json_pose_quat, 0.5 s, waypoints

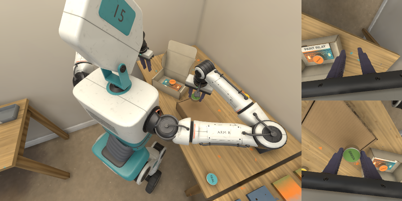R 367 -246 162, 23 4 -97, -6 100 3, 51. L 452 151 142, 18 -1 -98, 5 100 0, 37. Base. Camera -163 -337 794, 47 37 -80, 56 -83 -6
{"right": {"position": [0.367, -0.246, 0.162], "rotation": [0.117, -0.028, 0.993, 0.017], "gripper": 0.051}, "left": {"position": [0.452, 0.151, 0.142], "rotation": [0.089, 0.024, 0.996, -0.001], "gripper": 0.037}, "base": [0.000, 0.000, 0.000]}

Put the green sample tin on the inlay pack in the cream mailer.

{"right": {"position": [0.423, -0.119, 0.146], "rotation": [0.119, -0.008, 0.993, 0.004], "gripper": 0.048}, "left": {"rotation": [0.089, 0.024, 0.996, -0.002]}}
